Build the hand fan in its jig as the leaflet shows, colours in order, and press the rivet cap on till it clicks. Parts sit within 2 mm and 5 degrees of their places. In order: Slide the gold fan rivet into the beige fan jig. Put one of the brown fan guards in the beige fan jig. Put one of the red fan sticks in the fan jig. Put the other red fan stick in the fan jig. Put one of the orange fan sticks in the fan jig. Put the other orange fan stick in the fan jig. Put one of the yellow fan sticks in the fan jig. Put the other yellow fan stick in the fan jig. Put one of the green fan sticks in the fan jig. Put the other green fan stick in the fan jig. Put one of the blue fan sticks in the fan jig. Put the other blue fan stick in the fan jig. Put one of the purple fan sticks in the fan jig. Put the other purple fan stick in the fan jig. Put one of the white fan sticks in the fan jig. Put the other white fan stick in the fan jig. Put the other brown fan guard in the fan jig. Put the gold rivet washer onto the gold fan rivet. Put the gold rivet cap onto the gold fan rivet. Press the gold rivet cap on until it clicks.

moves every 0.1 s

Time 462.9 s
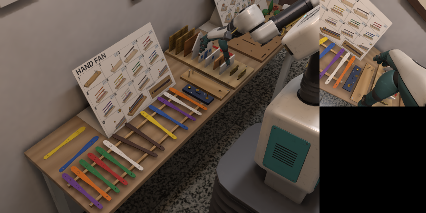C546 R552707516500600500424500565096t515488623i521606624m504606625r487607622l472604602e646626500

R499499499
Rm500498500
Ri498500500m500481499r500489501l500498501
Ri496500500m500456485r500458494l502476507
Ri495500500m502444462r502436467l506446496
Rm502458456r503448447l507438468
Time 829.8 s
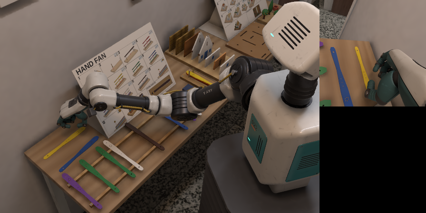C546 R420754466498600502400498497011t517528607i517565608m506543574r490540566l479539559e523728471

R473542497500535501500
R477536496500535501500
R481531496500535501500
R486521497500535501500
R491513498500532501500
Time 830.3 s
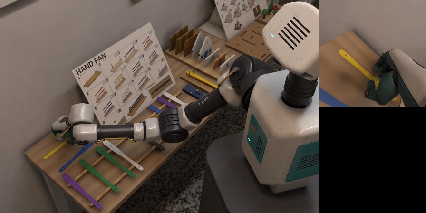C546 R410770465498600501417498556011t517528607i517565608m506543574r490540566l479539559e513728447

R496505499501521501500
R500501499501509500500
hold
hold
R501502500
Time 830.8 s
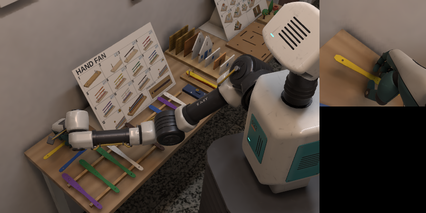C546 R409772465498600502425497567011t517528607i517565608m506543574r490540566l479539559e509726443

R500506500
R500505500
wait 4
R501498500
hold
hold
hold
Rt501505500i501495500
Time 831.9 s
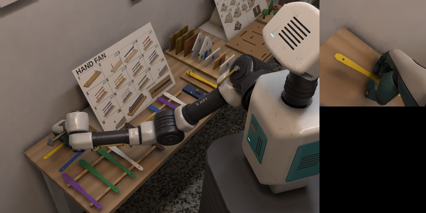C546 R409774465498600502425497567011t517528607i517565608m506543574r490540566l479539559e509726443

Rt500505500
hold
Rt500502500i500495500
Ri500495500
Rt500498500i500495500
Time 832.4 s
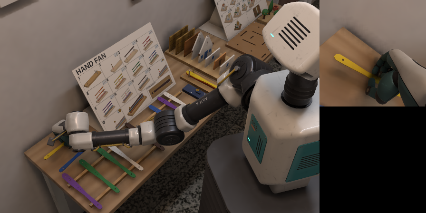C546 R409774465498600502425497567003t517533607i518558608m506543574r490540566l479539559e509726443

Rt500499499i500499499
Rt500501499i500499499m500500498r500501498l500500498
Rt500503499i500498499m500500497r500500497
Rm500500497l500500497
Rm500500497r500500497
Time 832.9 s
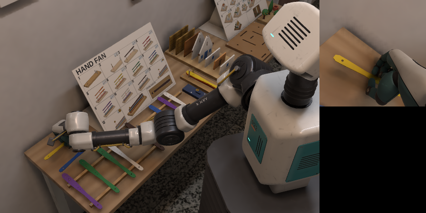C546 R409774465498600502425497567003t517533607i518558608m506543571r490540563l479539557e509726443

Rl500501498
R501496500m500500498
R501492500
R501487500
R501482499
R504483497500492500500
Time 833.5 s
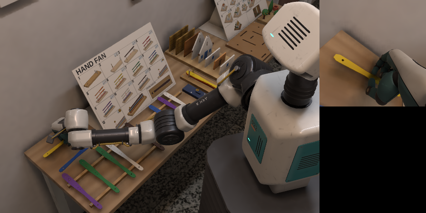C546 R409770465498600502425497566003t517533607i518558608m507543569r490540561l479540555e509725443

R509488495501479500500
R516493493501469499500
R521492489501466499500
R528491484501465499500
R535489480502465500500
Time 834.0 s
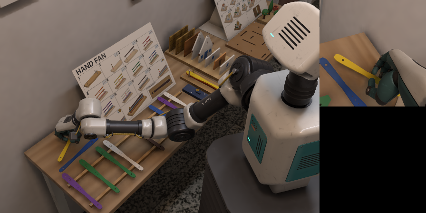C546 R417766460498600503402498522003t517533607i518558608m507543569r490540561l479540555e521733453

R539488479502465500500
R540488478501466499500
R540489478501471499500
R540489478500482499500
R541488477499491499500
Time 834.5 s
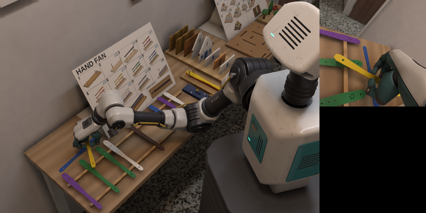C546 R437760450496600505405498470003t517533607i518558608m507543569r490540561l479540555e536738465

R540488477
R535490480
R528492484
R518494490
R508497496
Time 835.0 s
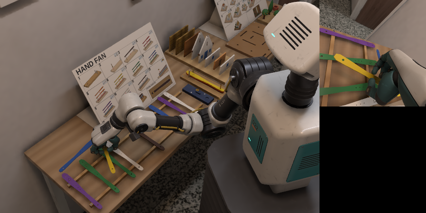C546 R453756441496600504406498467003t517533607i518558608m507543569r490540561l479540555e547742463

hold
hold
hold
hold
hold
R501499498
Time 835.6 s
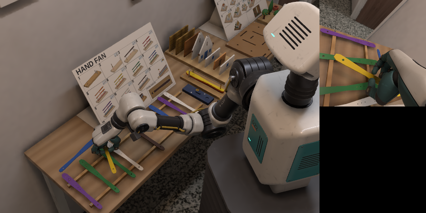C546 R453756441497600504405498468003t517533607i518558608m507543569r490540561l479540555e547742463

hold
hold
hold
B499500497
B494499487
B487498473
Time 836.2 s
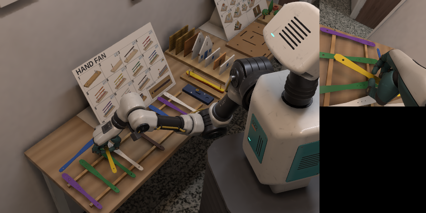C546 R454756442497600504405499469003t517533607i518558608m507543569r490540561l479540555e549742463

R503498500500500501500 B481497458
B476497446
B471496437
B468496430
B467496426
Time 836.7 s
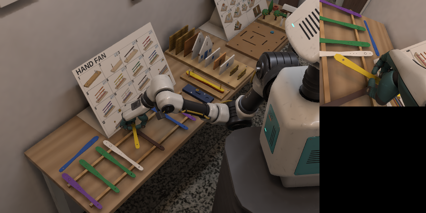C546 R480756472497600505401498489003t517533607i518558608m507543569r490540561l479540555e577742473

B467496425
R499498498 B468496428
B470497434
B474497443
B479497454
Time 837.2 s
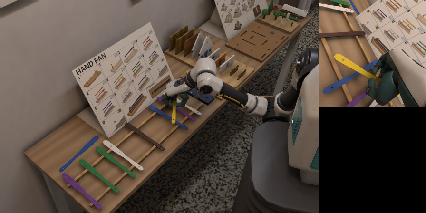C546 R518756500498600505401497514003t517533607i518558608m507543569r490540561l479540555e612742476

B485498467
B492499481
hold
hold
hold
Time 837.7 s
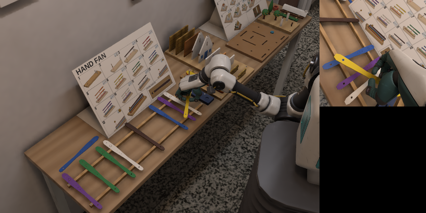C546 R528756505499600505402498521003t517533607i518558608m507543569r490540561l479540555e621742475

hold
hold
R505497505501490500500
R508497513501480500500
R513497523501476500500
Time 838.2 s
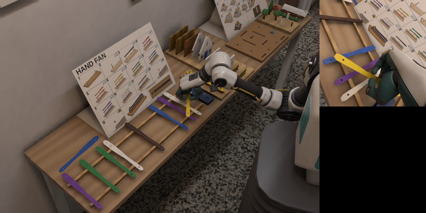C546 R530756508498600506400498507003t517533607i518558608m507543569r490540561l479540555e626738485

R517497529501476500500
R521496532501478500500t500501499i501497498r499501500
R522494534500480500500
R522494537500480500500
R523494541501479500500
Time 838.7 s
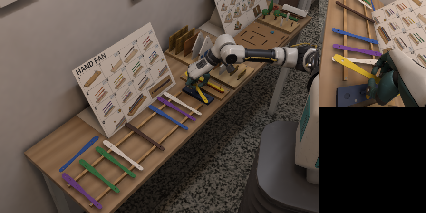C546 R540755525496600507405499468003t517533607i519558608m506543569r490541561l478540555e642706516

R524494542501479501500
R522494539501478501500
R518495531501477501500
R514496521501475501500
R509497512500478500500
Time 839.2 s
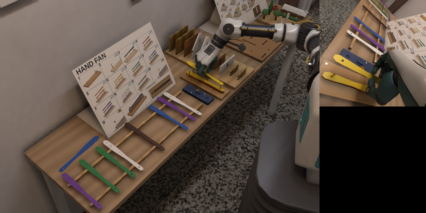C546 R550753544492599507426498433003t517533607i519558608m506543569r490541561l478540555e640693523

R504498504500487500500
hold
hold
R501498499
hold
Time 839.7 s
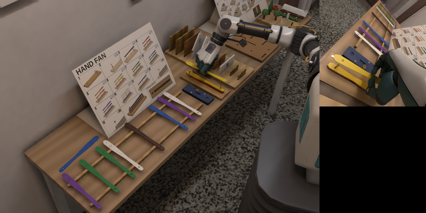C546 R551753545491599505434498425003t517533607i519558608m506543569r490541561l478540555e637697522

R501500499501501500500
R501505500503503501500
R502510501505505503500
R502510501505505503500
R502507500504504502500
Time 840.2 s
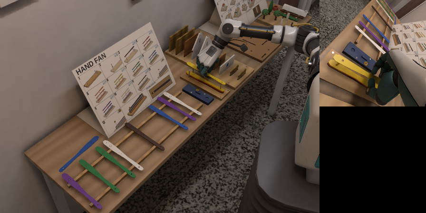C546 R552757546489599511430500429003t517533607i519558608m506543569r490541561l478540555e640694522

R501505499
R501504498
hold
R500500499
R499500500
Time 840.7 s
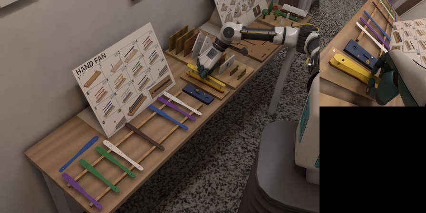C546 R552759547488598513428501430003t517533607i519558608m506543569r490541561l478540555e641694522

R499500500
R500501500499500499500
R500502499498500498500
hold
hold
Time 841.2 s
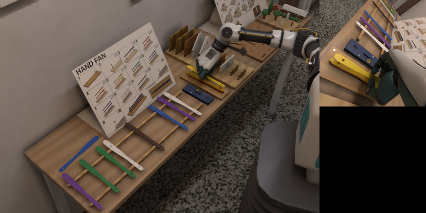C546 R552761547490599511428500430003t517533607i519558608m506543569r490541561l478540555e639698520

hold
hold
R502495499502500502500
R502492498503500503500
R501493497
hold
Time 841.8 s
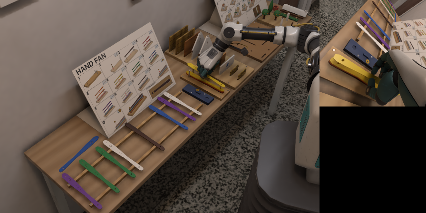C546 R552759547488598514428501430003t517533607i519558608m506543569r490541561l478540555e642693522

R500499499
R500500499
R500500499
R499500500
R499501500499500499500
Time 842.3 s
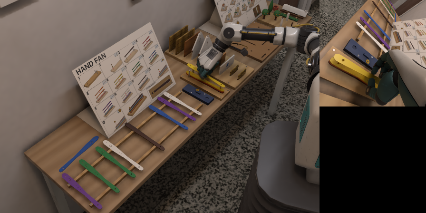C546 R552759547487598514428500430003t517533607i519558608m506543569r490541561l478540555e641694522

R500502499498500498500
hold
R501500499
hold
hold
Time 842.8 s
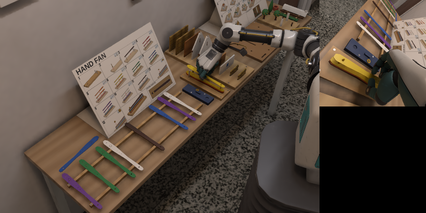C546 R552761547489599512428500430003t517533607i519558608m506543569r490541561l478540555e640698521

R500500499500500499500
R500503499499500498500
R500504499498500498500
R500504499498499498500
R500506499498499498500
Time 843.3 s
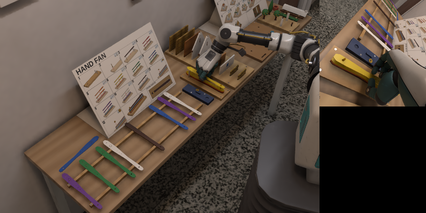C546 R552763547492599509429501430003t517533607i519558608m506543569r490541561l478540555e637702519

R500508499499500498500
R500507498
R500504498
R500501499500500500500
hold
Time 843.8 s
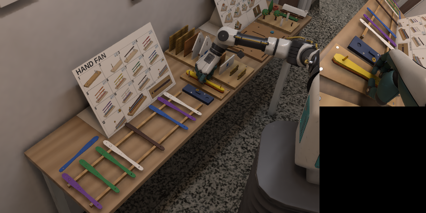C546 R552766547494599508429501430003t518533607i519558608m506543569r490541561l478540555e635706517

hold
hold
Ri500499499
R501497499t499500500i500499500
R501496499t500497500i500502500
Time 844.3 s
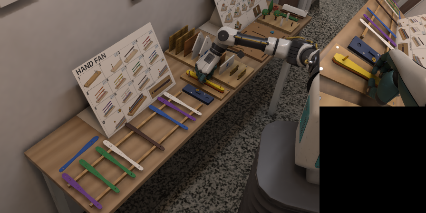C546 R552766547494599508429501430003t517533607i519558608m506543569r490541561l478540555e635706517

R500496498t500495502i500504500
R499494497t500496500i499506500m500500501r500500501l500500501
R497492496t500499500i499505500m500500503r500500502l500500502
R494492492t500501499m500500504
R490494487m500500504r500500502l500500502
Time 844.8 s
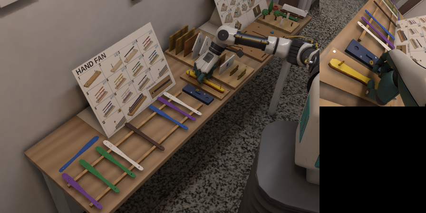C546 R550764544494599508429501430010t517529607i518564608m506543572r490541563l478540557e635705518

R485496479r500500502
R479497473
R472498465r500500502
R466499459499499499500l501499501
R464499455r500499501
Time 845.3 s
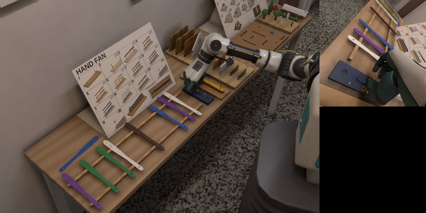C546 R536764528494600507429501429009t517530607i518564608m506543574r490541566l478540559e627717510

R464498455499499499500
R465498456
R464499457499499499500
R464500456
R465500457500499499500
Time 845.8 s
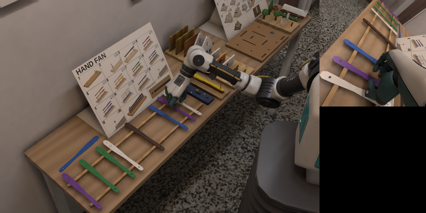C546 R517764506496600505430501428009t517530607i518564608m506543574r490540566l479539559e606732491

R465500456500499500500
R465500456499499500500
R465500456499499499500
R465500457
R465500456500499500500
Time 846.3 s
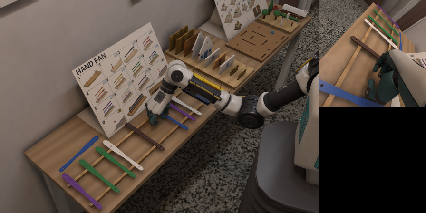C546 R498765483497600504432501427009t517530607i518564608m506543574r490540566l479539559e584734469

R465500456500499500500
R465499457499499499500
R465500457
R464500456500499500500
R465500456500499500500
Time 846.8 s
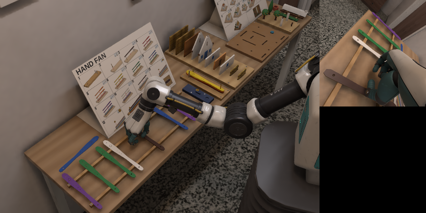C546 R479766461499600503433501426009t517530607i518564608m506543574r490540566l479539559e568726452

R465499456499499500500
R466500457499499500500
R470502463
R475503469500499500500
R483503478499499499500
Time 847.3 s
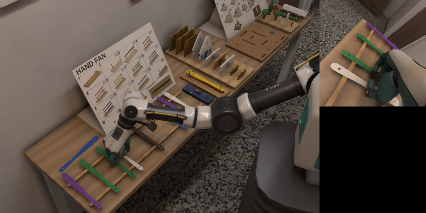C546 R464768441500600502435501424009t517530607i518564608m506543574r490540566l479539559e555711444

R489502486
R495501493
hold
hold
R502499499
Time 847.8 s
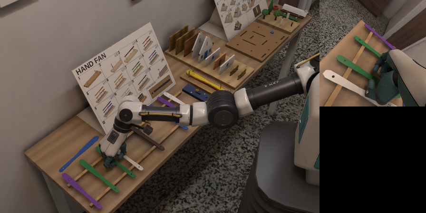C546 R461768439501600501435501424009t517530607i518564608m506543574r490540566l479539559e551705444

hold
R502503499
R502507499
R501505500
hold
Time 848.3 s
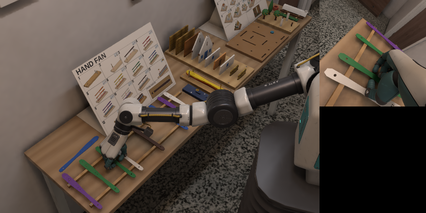C546 R461771439501600501435501424009t517530607i518564608m506543574r490540566l479539559e550704444

R501498499
hold
Rt500505500i500495500
hold
Ri500495500
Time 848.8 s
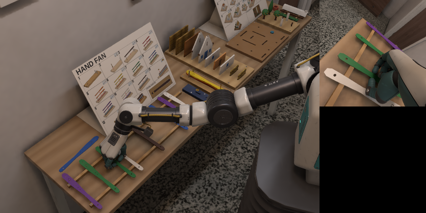C546 R462771439501600501435501424003t517534607i518560608m507543574r490540566l479539559e550704444

Ri501495500
Ri501495500
Rt500497499i500499499
Rt500499498i500499498m500500499r500500499l500500499
Rt500501499i500498499m500500498r500501498l500500498
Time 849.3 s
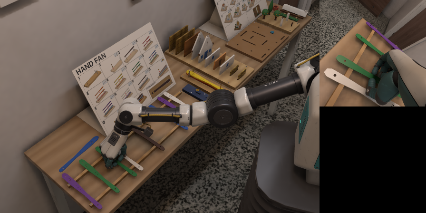C546 R462771439501600501435501424003t517533606i518557607m507543573r490540566l478539559e550704444

Rm500500497r500500497
Rr500500497
Ri500498499m500500498r500500498l501501499
R501494499
R502489499
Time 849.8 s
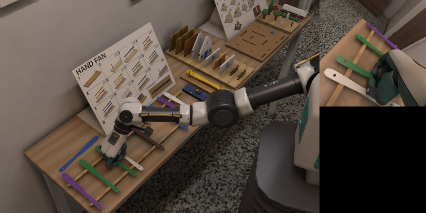C546 R461770439501600501435501424002t517533607i518557608m507543570r490540562l479540557e551704444

R506485502
R512484507
R520487518
R526491529
R532493537
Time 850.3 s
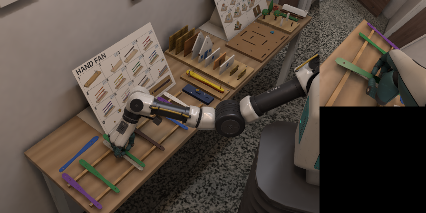C546 R470764449500600501435501424002t517533607i518557608m507543570r490541562l479540557e558716445

R535493540501500500500
R537493542
R535493541501500501500
R535493541
R536493540
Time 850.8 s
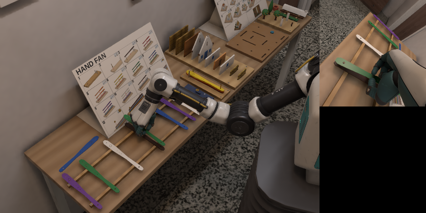C546 R489761471498600502434501425002t517533607i518557608m507543570r490541562l479540557e572729456

R536493541500500500500
R536493541501500501500
R536493542
R536493541500500501500
R536493541500500501500
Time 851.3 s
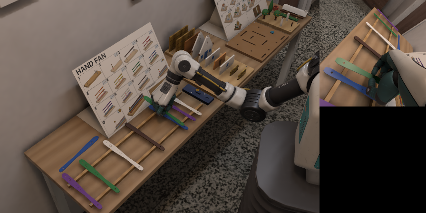C546 R508758493496600503434500425002t517533607i518557608m507543570r490541562l479540557e588734476

R536493541
R536493541501500501500
R535493540
R536493541
R535492541500500501500
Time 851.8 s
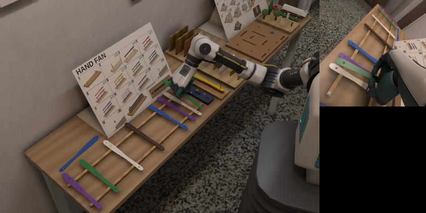C546 R526755515495600504434500425002t517533607i518557608m507543570r490541562l479540557e611727500

R536493541
R536493540500500501500
R537494541501500501500
R535494540
R531496536501500501500
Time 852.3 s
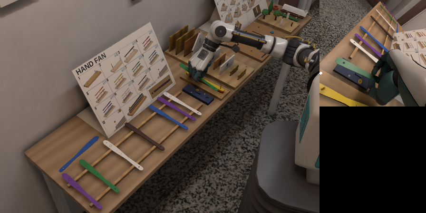C546 R545753537493600505434499425002t517533607i518557608m507543570r490541562l479540557e631706518

R525498528
R519499520500501501500
R513498513500501501500
R507499506501500501500
hold
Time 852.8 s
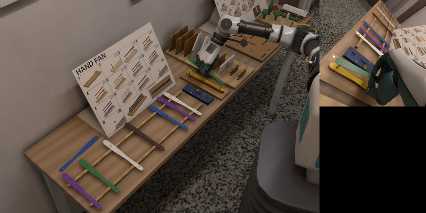C546 R552753545491599506434499425002t517533607i518557608m507543570r490541562l479540557e637695522

hold
R500498499
R500498499500500499500
R500498499499501496500
R500499498498502492500
R499499499497503490500
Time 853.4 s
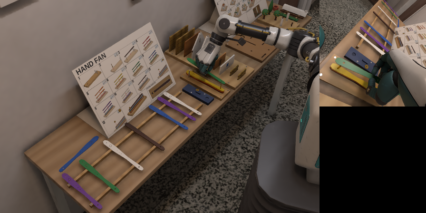C546 R552753545499600504433502426002t517533607i518557608m507543570r490541562l479540557e635699521

R499498499497503491500
R500498499499502494500
hold
hold
hold
hold
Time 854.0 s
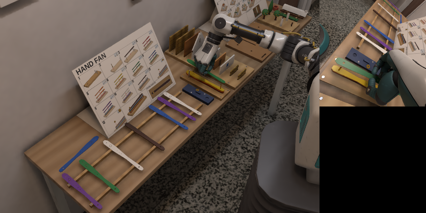C546 R552753545506600502431505428002t517533607i518557608m507543570r490541562l479540557e629704519

hold
R501498499t500502498
hold
hold
hold
R502504500
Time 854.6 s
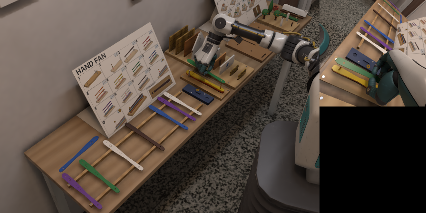C546 R552753545506600502431506428002t517534606i518557608m507543570r490541562l479540557e630703519

R502510501
R502512501499500500500
R501509500
R502506499
R501504498
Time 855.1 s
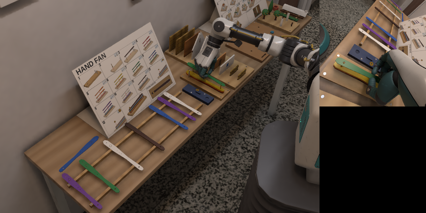C546 R553759546506600501431505427002t517534606i518557608m507543570r490541562l479540557e628706518

R501502499
hold
R500500499
R499500500
R499501500500500499500
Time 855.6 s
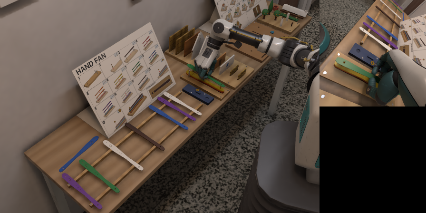C546 R553760546506600501431505427002t517534606i518557608m507543570r490541562l479540557e628707517

R500502499499500498500
hold
hold
hold
hold
hold
